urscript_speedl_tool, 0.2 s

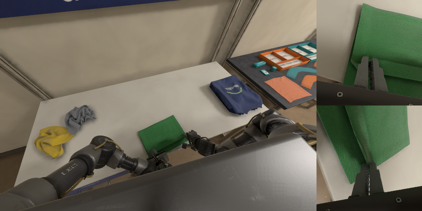R 187 758 287, -28 75 60, -33 -66 68, 4. L -33 754 185, -31 69 65, 90 0 43, 6. Base. Head -14 54. Camera 1604, 0 81 58, 100 0 0

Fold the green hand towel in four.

speedl(in_tool([0.003, 0.007, 0.000, 0.06, 0.01, 0.01]), a=5) # right
rq_move(211) # right
speedl(in_tool([-0.003, -0.001, -0.003, 0.00, 0.00, 0.00]), a=5) # left
rq_move(228) # left
set_base([0.000, 0.000, 0.00])
set_head([0.00, 0.00])
